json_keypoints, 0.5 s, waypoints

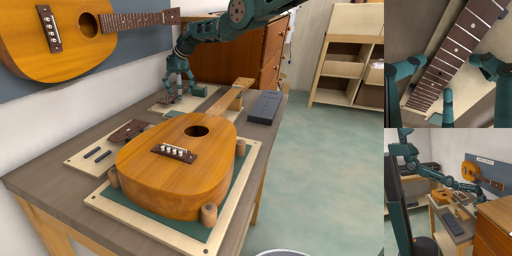R 700 -74 20, -1 -1 -100, -94 -34 1, 77, tips 0 -47 152, 40 23 153, -40 23 153. Base. Camera 37 494 343, 63 -60 -50, -70 -71 -2
{"arm": {"points": [701.1, -73.7, 139.6, 745.9, -57.9, 19.2, 654.7, -90.7, 20.0], "thumb": [0.0, -47.1, 152.4], "index": [40.2, 23.2, 152.7], "middle": [-40.4, 23.3, 152.6]}, "base": [0.0, 0.0, 0.000]}

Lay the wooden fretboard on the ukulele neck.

{"arm": {"points": [700.2, -74.2, 140.0, 740.3, -60.4, 20.0, 659.9, -88.1, 20.0], "thumb": [0.0, -40.1, 152.4], "index": [33.8, 19.4, 152.7], "middle": [-34.7, 19.6, 152.6]}}
